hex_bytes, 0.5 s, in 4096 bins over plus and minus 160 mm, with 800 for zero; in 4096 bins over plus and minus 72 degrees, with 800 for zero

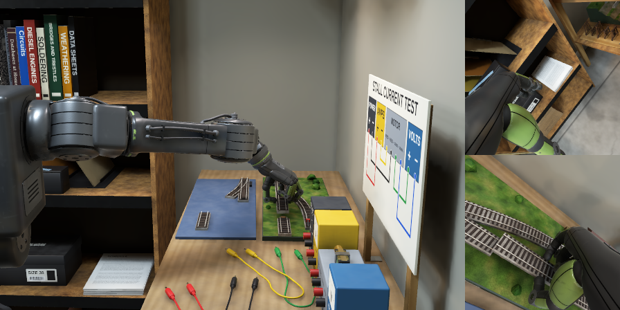R 135 476 1379, 0 100 4, 100 0 -5, 16, tips 17 25 107, 17 67 108, 7 45 63, -10 42 56, -22 42 51. L -564 400 1319, 0 100 -1, -42 -1 -91, 96, tips 15 12 123, 21 -106 124, 4 -106 125, -12 -107 122, -28 -104 102. Base. Camera 509, 0 24 97, 100 0 0

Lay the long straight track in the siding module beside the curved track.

7EC81B89D812828801FCC800800800800800800800800800800800800800800800800800800800800800000800800800800800800800800800800800800800800800800800800
